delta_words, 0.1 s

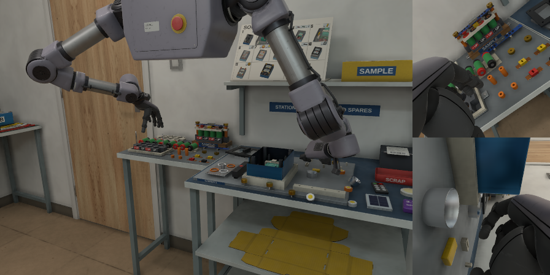R 430 397 1189, 35 59 73, -84 -14 52, 23, tips 15 20 108, 23 73 110, 5 43 74, -11 40 66, -27 38 60. L -249 273 1355, 0 100 0, -49 0 -87, 96, tips 15 12 123, 26 -105 124, 5 -106 125, -16 -106 122, -40 -102 103. Base. Camera 451, -1 23 97, 100 3 0

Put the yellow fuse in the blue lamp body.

R right 1 down 6 away 1 tipaway 0 open 1t500500500i500500500m500500500r500500500l500501500 L right 0t500500500 B500500500
